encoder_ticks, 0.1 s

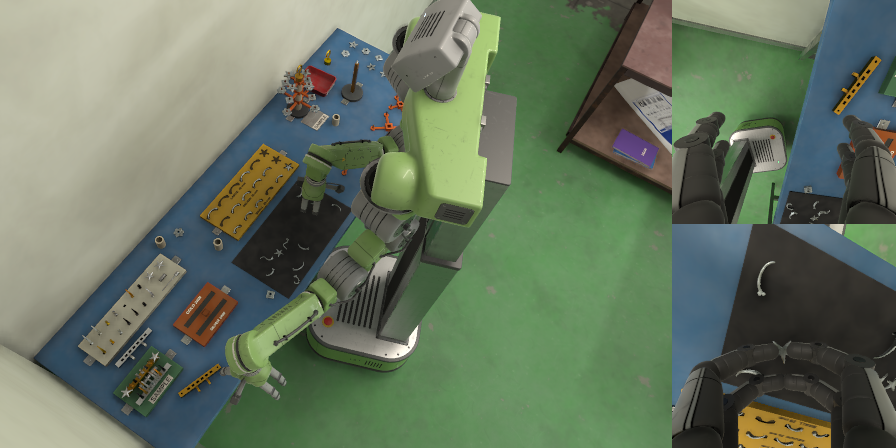R joints -37 -31 28 114 127 137 71, 285 -50 30, 6 1 -100, -8 100 1, 7, tips 18 -12 131, 18 11 131, -18 6 130, -18 -7 130. L joints 57 -21 79 53 123 144 -124, 297 532 129, 0 0 -100, 98 -18 0, 126, tips 18 74 147, 18 -74 147, -18 -74 147, -18 74 147. Torso joints 739. Base. Camera 150 791 1505, 2 -47 -88, -97 -21 9
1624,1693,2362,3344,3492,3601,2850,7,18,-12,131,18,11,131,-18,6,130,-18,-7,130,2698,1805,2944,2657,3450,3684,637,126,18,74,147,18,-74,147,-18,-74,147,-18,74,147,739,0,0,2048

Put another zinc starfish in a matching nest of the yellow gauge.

1751,1716,2386,3314,3470,3633,2809,0,18,-9,129,18,5,128,-18,2,127,-18,-3,127,2698,1805,2944,2656,3450,3684,637,126,18,74,147,18,-74,147,-18,-74,147,-18,74,147,739,0,0,2048
